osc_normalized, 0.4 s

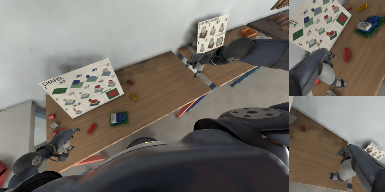R 397 -372 317, 0 0 -100, 100 0 0, 39, tips 15 10 125, 15 84 126, 6 43 74, -10 41 66, -21 39 60. L 297 350 82, 0 0 -100, -95 30 0, 55, tips 15 1 125, 15 -95 125, 6 -44 74, -10 -40 66, -21 -39 60. Base. Head -17 60. Camera 114 -20 706, 48 -15 -87, -29 -96 0

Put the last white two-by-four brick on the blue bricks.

[0.000, 0.000, 0.000, 0.000, 0.000, 0.000, 0.19, 0.000, 0.000, 0.000, 0.000, 0.000, 0.000, 0.000, 0.000, 0.000, 0.000, 0.000, 0.000, 0.000, 0.000, 0.000, -0.092, 0.261, -0.032, 0.003, -0.012, 0.457, -0.14, 0.000, 0.000, 0.000, 0.000, 0.000, 0.000, 0.000, 0.000, 0.000, 0.000, 0.000, 0.000, 0.000, 0.000, 0.000, 0.000, 0.000, 0.000, 0.000, 0.000]
